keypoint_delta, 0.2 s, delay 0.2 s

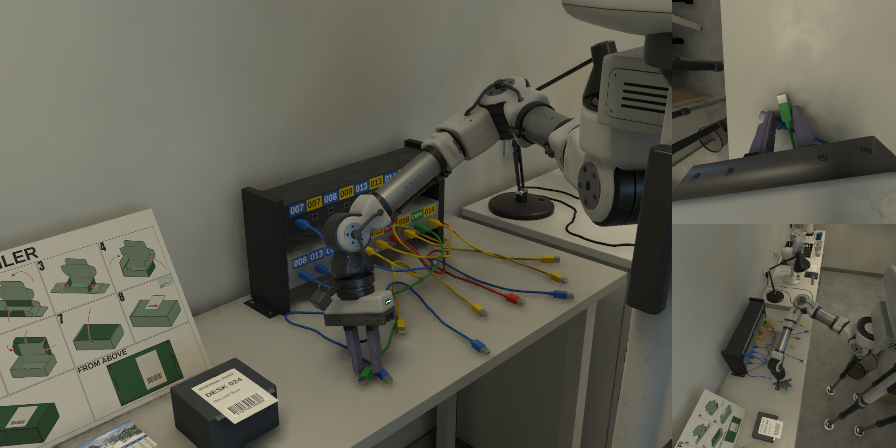R 28 672 1021, 12 95 -28, -87 23 43, 24. Camera 1457, -1 38 93, 100 3 0

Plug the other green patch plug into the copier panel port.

R500503501500498497500499497
